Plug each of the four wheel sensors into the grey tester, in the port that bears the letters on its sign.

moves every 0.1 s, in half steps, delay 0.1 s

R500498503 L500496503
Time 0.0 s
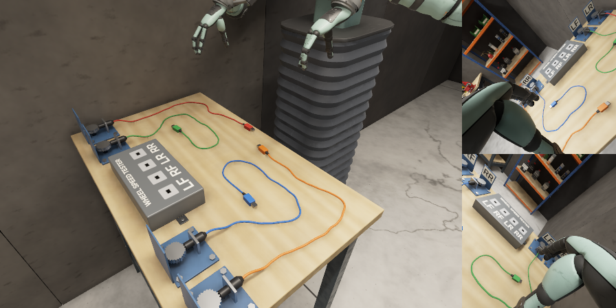C537 R484566467500600500418500443080t513490603i518589604m503590605e503553549 L550561421500600500582500557081t513510603i518411604m503411605e638536414

B499502496
R501496504 B498508487
B496516475
B494524463
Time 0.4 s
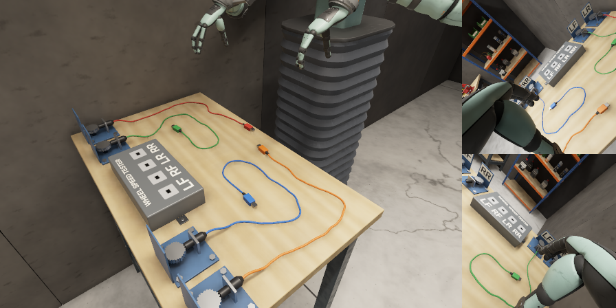C537 R484567470500600500415500447080t513490603i518589604m503590605e506553550 L547561422500600500584500554081t513510603i518411604m503411605e636536410

B493530452
B493536442
B492541435
B491544430
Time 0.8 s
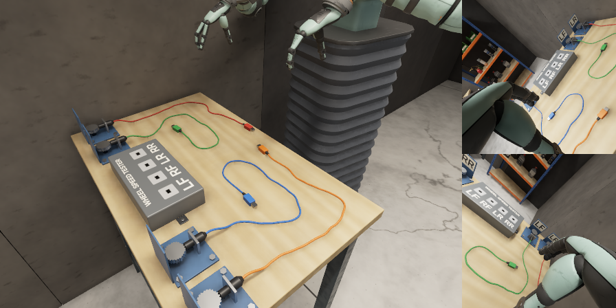C537 R487566477500600500408500462080t513490603i518589604m503590605e522553553 L541561419500600500592500538081t513510603i518411604m503411605e626536392

B490546427
B490547426
B491546427
B492543431
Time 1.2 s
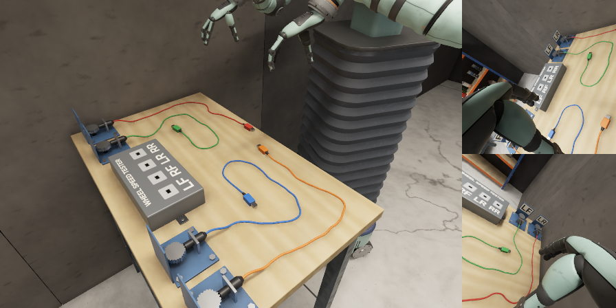C537 R492566487500600500401500484080t513490603i518589604m503590605e543553552 L531561417500600500599500516081t513510603i518411604m503411605e608536373

B492540437
B492535445
B493528454
B495521465
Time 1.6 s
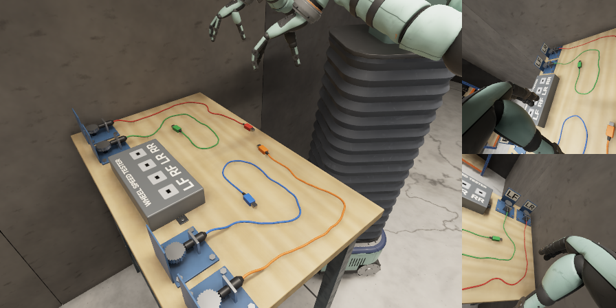C537 R497566492500600500400500501080t513490603i518589604m503590605e559553549 L524561417500600500600500499081t513510603i518411604m503411605e591536361

B497514477
L503496509 B498507490
hold
hold
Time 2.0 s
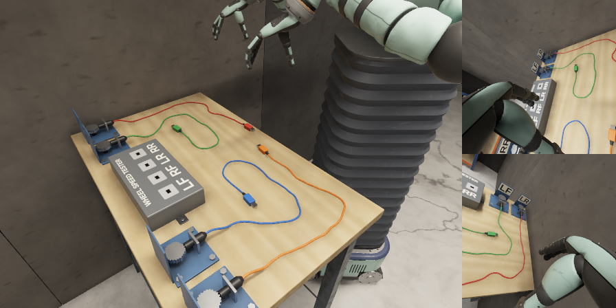C537 R498566494500600500400500506080t513490603i518589604m503590605e563553548 L522561418500600500600500495081t513510603i518411604m503411605e586536358

hold
hold
hold
hold
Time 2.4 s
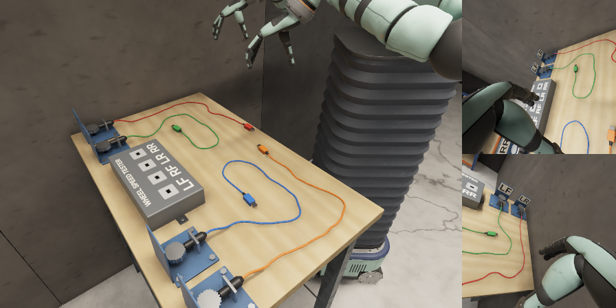C537 R498566494500600500400500506080t513490603i518589604m503590605e563553547 L522561418500600500600500495081t513510603i518411604m503411605e587536358

hold
hold
R501498504
hold
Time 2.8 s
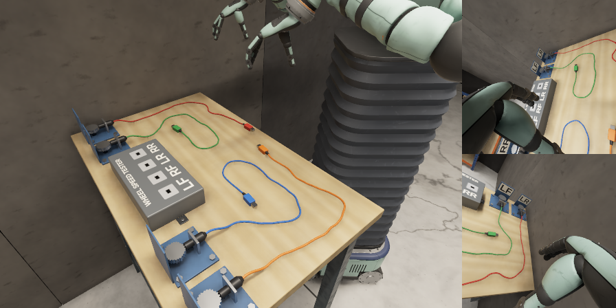C537 R498566494500600500400500506080t513490603i518589604m503590605e563553547 L522561418500600500600500495081t513510603i518411604m503411605e587536358

R504498503498502500500
R506504503494506501500
R507514507488512500500e516516504
R509524511480520499500e523522507
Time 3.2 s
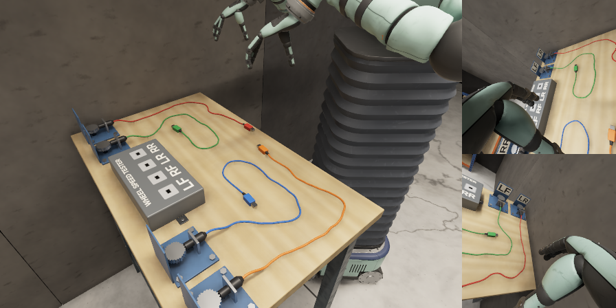C537 R499568495500600495401501511080t513490603i518589604m503590605e565555548 L522561418500600500600500495081t513510603i518411604m503411605e587536358

R510534515472528500500e535532507
R514542520466538500500e547540508
R517548524460546501500e559546508
R516550528453552502500e567546509
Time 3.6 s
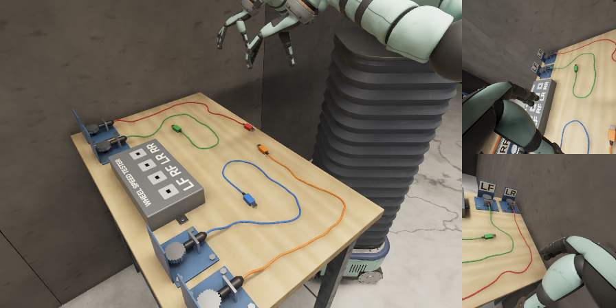C537 R501578498495595470407507537080t513490603i518589604m503590605e575564550 L522561418500600500600500495081t513510603i518411604m503411605e587536358

R495536524456552510500e554534503
R464514509460548525500e533520496
R450502499459544533500e521512495
R450496494453540536500e519512492
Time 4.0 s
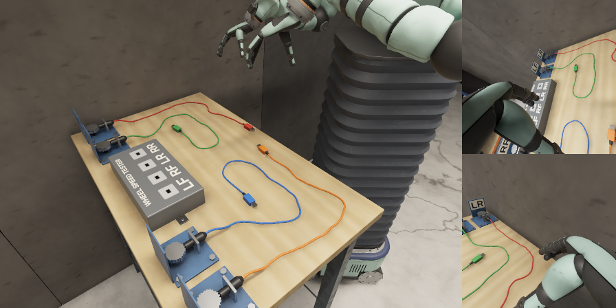C537 R494583500466578447425512565080t513490603i518589604m503590605e584569550 L522561418500600500600500495081t513510603i518411604m503411605e587536358

R455490490445534537500e521512493
R465488487439528536500e521512493
R476486481433522534500e521510491
R487486476429514531500e522510489
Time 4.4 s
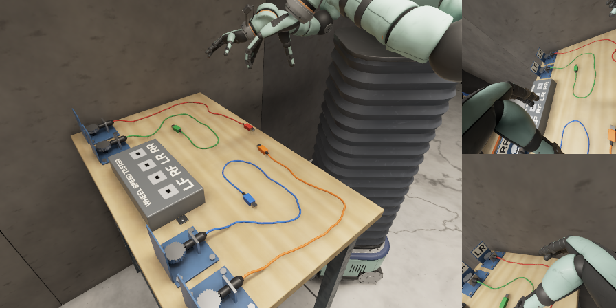C537 R484579496437536431436526572080t513490603i518589604m503590605e588571548 L522561418500600500600500495081t513510603i518411604m503411605e587536358

R496470469443496537500e517508494
R504438456477472551500e505502505
R517422444506456563500e494498511
R537432434518448565500e492496513
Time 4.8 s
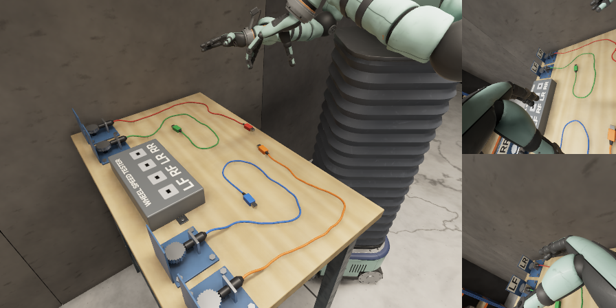C537 R484569487442500419420520557080t513490603i518589604m503590605e590572548 L522561418500600500600500495081t513510603i518411604m503411605e587536358

R557452433521444557500
R569472436522444547500
R574492443523444539500e495496507
R575506453524448531500e496496503
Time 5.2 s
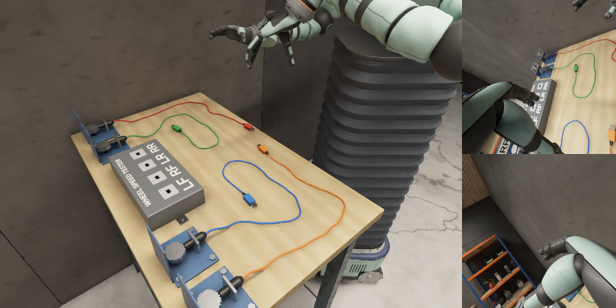C537 R500562470486500401404474514080t513490603i518589604m503590605e588571551 L522561418500600500600500495081t513510603i518411604m503411605e587536358

R571518463525452525500e495496505
R564522474521458521500e493496507
R553524483520464515500e491496507
R541522491517472510500e493496505
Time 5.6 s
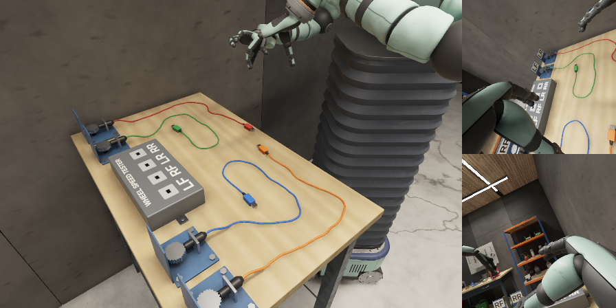C537 R515568463516518403411461478080t513490603i518589604m503590605e588570553 L522561418500600500600500495081t513510603i518411604m503411605e587536358

R531516498513480508500e496496503
R520508501507488505500
R510502501504494503500
hold
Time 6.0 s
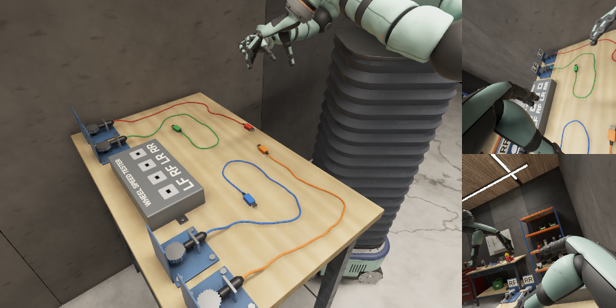C537 R520571463525525406415460466080t513490603i518589604m503590605e587570553 L522561418500600500600500495081t513510603i518411604m503411605e587536358

hold
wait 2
R502494502
R504494503
R504494503
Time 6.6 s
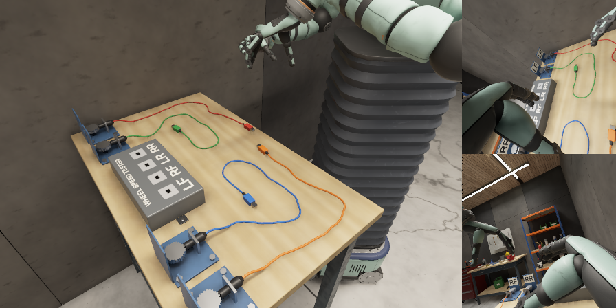C537 R520571463526525407415460466080t513490603i518589604m503590605e587570554 L522561418500600500600500495081t513510603i518411604m503411605e587536358

hold
hold
hold
R502500502 L502500502
R502510502e507518491 L502510502e497494492
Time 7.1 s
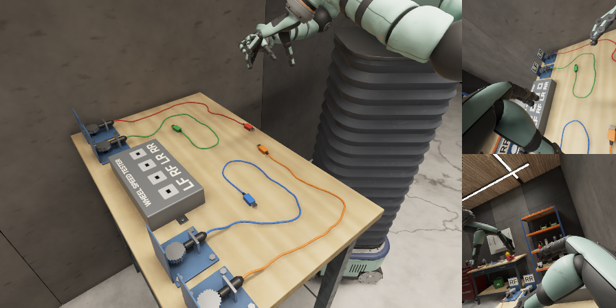C537 R520571463526525407415460466080t513490603i518589604m503590605e587570554 L522561418500600500600500495081t513510603i518411604m503411605e587537358

R504522503e509534489 L504522503e494496487
R504536503e507546493 L504534501e495512489
R502542500e505548491 L502540500e495522491
R500550502e506548489 L502548502e497528494
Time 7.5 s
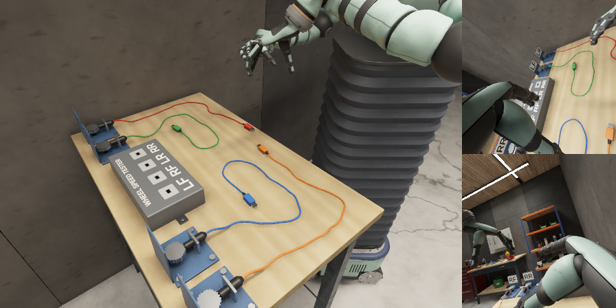C537 R520578463526525407415460466080t513490603i518589604m503590605e589579551 L522568418500600500600500495081t513510603i518411604m503411605e586539356

R500544502e503546492 L502544502e497528494
R504536503e502544498 L502536502e495526495
R504536503e502544500 L502534502e495528495
R502536502e500544498 L502536502e495528495
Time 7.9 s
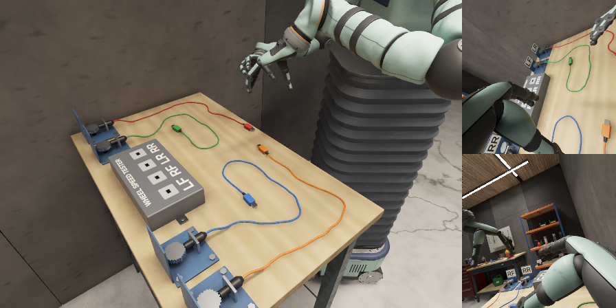C537 R520587463526525407415460466080t513490603i518589604m503590605e590586550 L522578418500600500600500495081t513510603i518411604m503411605e586543355

R502536502e500544498 L502538502e495530495
R502538502e500544500 L502536500e495530495
R502536502e500544502 L502536500e495530495
R502536502e498544502 L502536502e492530497
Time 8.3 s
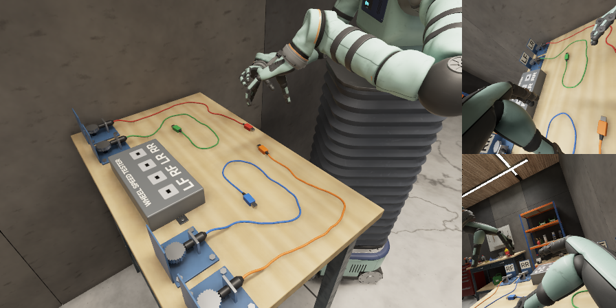C537 R520597463526525407415460466080t513490603i518589604m503590605e590597549 L522587418500600500600500495081t513510603i518411604m503411605e585550354

R502538502e498544500 L504536503e492528497
R502538502e500544500 L504538503e493528495
R504536501e500544502 L502538502e492528497
R502534500e497544504 L502534502e492526497
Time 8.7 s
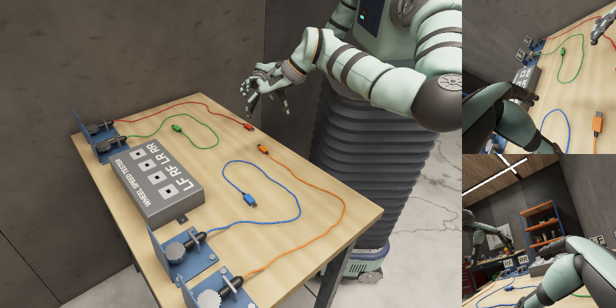C537 R520607463526525407415460466080t513490603i518589604m503590605e590609550 L522598418500600500600500495081t513510603i518411604m503411605e583558352

R502532502e496544503 L502530502e491524495
R502524502e495544507 L504526503e491518495
R502514502e495532507 L504514503e493508495
Le497498496
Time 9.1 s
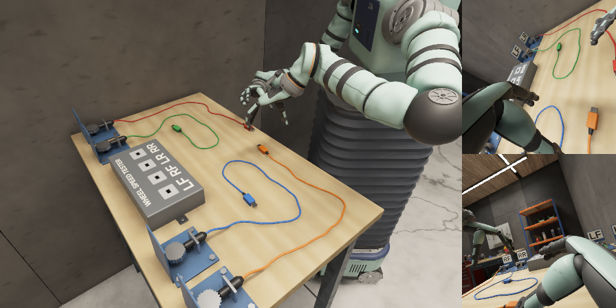C537 R520613463526525407415460466080t513490603i518589604m503590605e589617551 L522604418500600500600500495081t513510603i518411604m503411605e582562351

R504496502
hold
hold
hold
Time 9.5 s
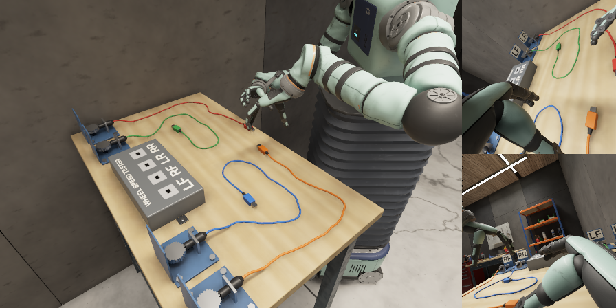C537 R520614463526525407415460466080t513490603i518589604m503590605e588618552 L522604418500600500600500495081t513510603i518411604m503411605e581561351

L478500513502494500500t500498501i500502501m500503500
L456500527504490501500t500492501i500508501m500508500
L441500539506486503500t500489501i500511501m500512500
L432500544505482505500t500487500i500512500m500512500
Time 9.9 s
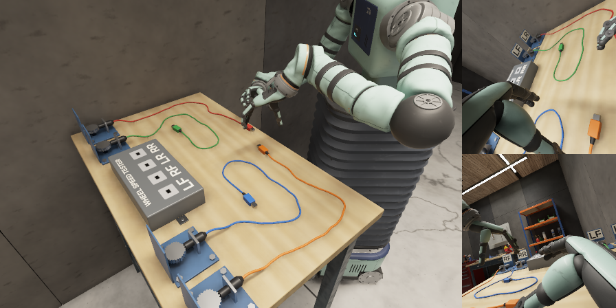C537 R520614463526525407415460466080t513490603i518589604m503590605e588618552 L515605422500600502600500500077t513506604i518416606m504415605e573568356

L425502549508480503500t500488500i500511500m500512500
L421504550508478503500t500488500i500511500m500512500
L421506550507476505500t500487500i500508500m500505500
L421508550509476505500t500497500i500501500
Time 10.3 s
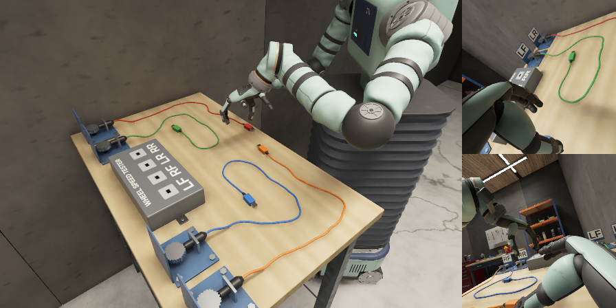C537 R520614463526525407415460466080t513490603i518589604m503590605e588618552 L500606431498600507599501514052t513493605i518429606m504428605e561574367

L421510550509474505500t500497500i500502500m500502500
L421514550509474507500t501483497i500513498m500508499
L421518548511472507500t500501500i500502500m500502500
R502498500 L421520548511470507500
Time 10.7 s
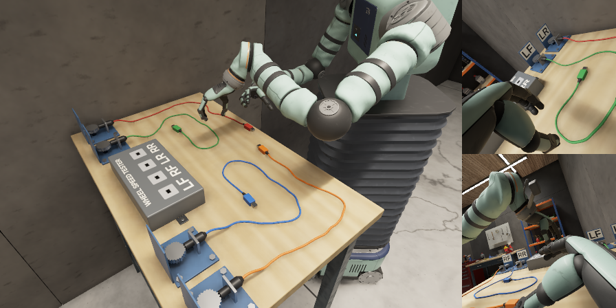C537 R520614463526525407415460466080t513490603i518589604m503590605e589618552 L479609443492599514594502535031t513480604i518438605m504435605e547580388

L425524547511470506500
L430528543511468506500m500499500
L437532538511468507500
L443534535511470507500
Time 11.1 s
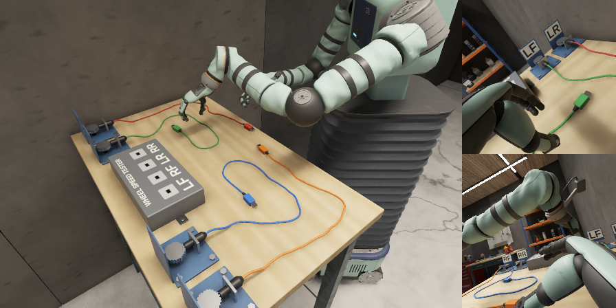C537 R520614463526525407415460466080t513490603i518589604m503590605e589618552 L464615453487597519584501554042t513488605i518434606m504433605e541581402

L454534528509476507500
L465530522505484505500
L481516510
L496504501502498502500
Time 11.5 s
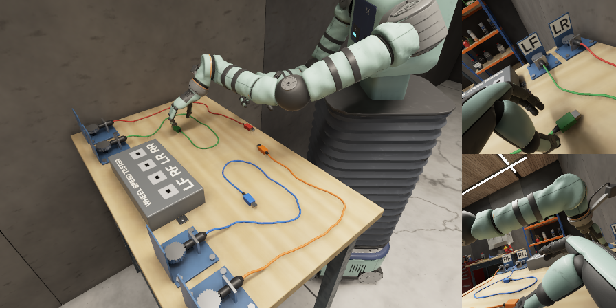C537 R520614463526525407415460466080t513490603i518589604m503590605e589618552 L452623460480596522573499568043t513488605i518434606m504433605e537579419

hold
hold
hold
hold
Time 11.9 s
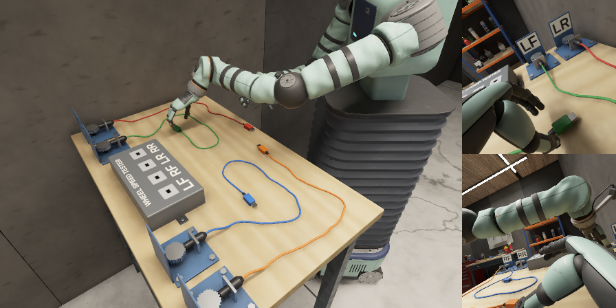C537 R520614463526525407415460466080t513490603i518589604m503590605e589618552 L452623460479595522573500569043t513488605i518434606m504433605e537580419

L504496499
L504494499
hold
hold
hold
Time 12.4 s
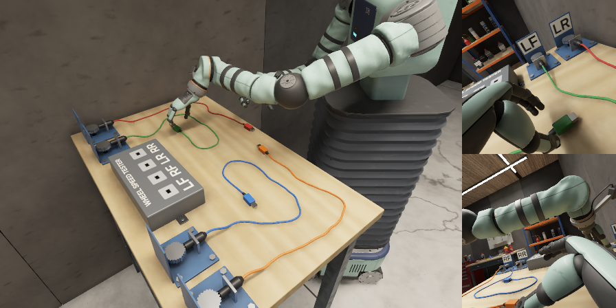C537 R520614463526525407415460466080t513490603i518589604m503590605e589618552 L452623460479595522573500569043t513488605i518434606m504433605e537580418

L493516509t500494500i500505500m500505500
L484536518500498502500
L488538515i500506500m500505500
L497534506t500495500i500506500m500505500
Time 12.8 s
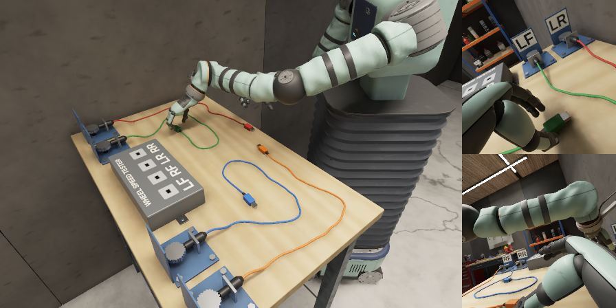C537 R520614463526525407415460466080t513490603i518589604m503590605e589618552 L450628462479595522572500569034t513484605i518438606m504437605e537579423

L502520500t500496500i500506500m500505500
Lt500496500i500506500m500505500
Lt500495500i500506500m500505500
Lt500495500i500506500m500505500
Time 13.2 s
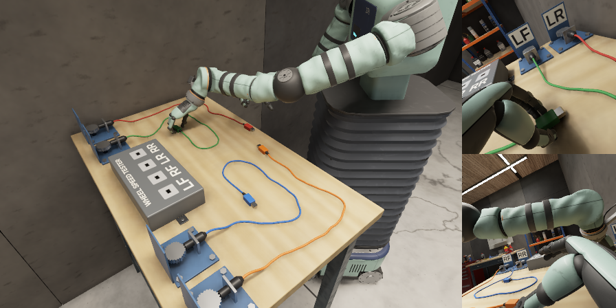C537 R520614463526525407415460466080t513490603i518589604m503590605e589618552 L449632462478595522572500569024t513480605i518444606m504442605e537580426

Lt500495500i500506500m500505500
Lt500495500i500506500m500505500
Lt500500499i500501499m500505500
Lm500505500
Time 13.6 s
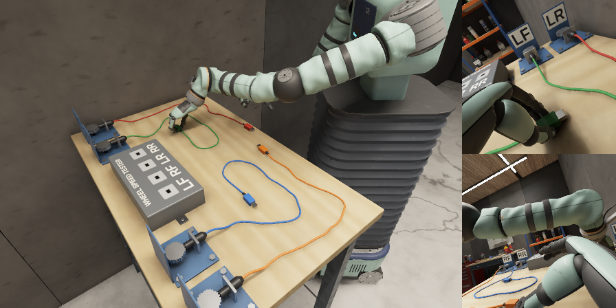C537 R520614463526525407415460466080t513490603i518589604m503590605e589618552 L449632462478595522572500569016t513477605i518449606m504448605e537580426

Lt500492498i500507498m500501499
Lt501483496i499511497m500502499
Lt502476492i499516495m500504498
Lt502476492i499516494m500505498
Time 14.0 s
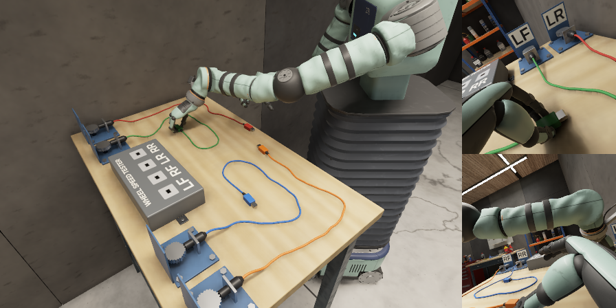C537 R520614463526525407415460466080t513490603i518589604m503590605e589618552 L449632462478595522572500569013t512475605i518450606m504448605e537580427

Lm500506497
Li498516493
Lt503477491
hold
